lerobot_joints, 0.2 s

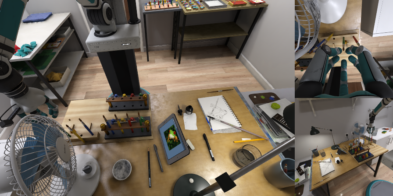R joints 17 37 86 0 57 133, 636 -177 225, -1 0 -100, -87 -49 0, 27, tips 0 -22 147, 20 -7 147, 13 17 147, -12 17 147, -20 -7 147. Torso joints 698. Base. Camera 964 244 668, -65 -2 -76, 6 100 -7
{"j1.pos": 17.1, "j2.pos": 36.6, "j3.pos": 86.5, "j4.pos": 0.0, "j5.pos": 57.1, "j6.pos": 133.2, "grip.pos": 17, "thumb_x.pos": 0.0, "thumb_y.pos": -21.8, "thumb_z.pos": 146.6, "index_x.pos": 20.1, "index_y.pos": -6.6, "index_z.pos": 146.9, "middle_x.pos": 12.5, "middle_y.pos": 17.3, "middle_z.pos": 146.7, "ring_x.pos": -12.1, "ring_y.pos": 16.9, "ring_z.pos": 146.8, "little_x.pos": -19.9, "little_y.pos": -6.6, "little_z.pos": 146.8, "t1.pos": 698.5, "forward.pos": 0.0, "left.pos": 0.0, "turn_left.pos": 0.0}

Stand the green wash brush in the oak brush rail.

{"j1.pos": 17.0, "j2.pos": 38.0, "j3.pos": 86.5, "j4.pos": 0.0, "j5.pos": 55.7, "j6.pos": 133.4, "grip.pos": 17, "thumb_x.pos": 0.0, "thumb_y.pos": -21.8, "thumb_z.pos": 146.5, "index_x.pos": 20.0, "index_y.pos": -6.1, "index_z.pos": 146.4, "middle_x.pos": 12.5, "middle_y.pos": 17.5, "middle_z.pos": 146.9, "ring_x.pos": -11.9, "ring_y.pos": 16.9, "ring_z.pos": 146.3, "little_x.pos": -19.7, "little_y.pos": -6.6, "little_z.pos": 146.5, "t1.pos": 698.5, "forward.pos": 0.1, "left.pos": 0.0, "turn_left.pos": 0.0}
